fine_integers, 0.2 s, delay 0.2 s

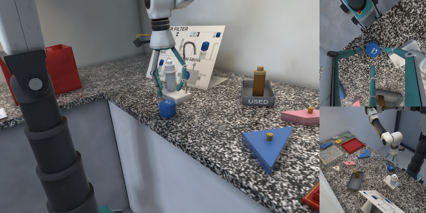R 393 -120 102, 0 0 -100, 94 34 0, 69, tips 0 -41 199, 36 21 199, -35 20 199. Base. Camera -76 -712 377, 54 74 -41, 78 -62 -10
39301,-11963,10217,17993,25706,-10,6910,0,-4087,19888,3583,2080,19934,-3516,2018,19913,0,0,0

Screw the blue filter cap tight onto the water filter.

39330,-11957,9254,17971,25721,34,6943,0,-4060,19888,3531,2068,19935,-3523,2049,19915,6,2,-5
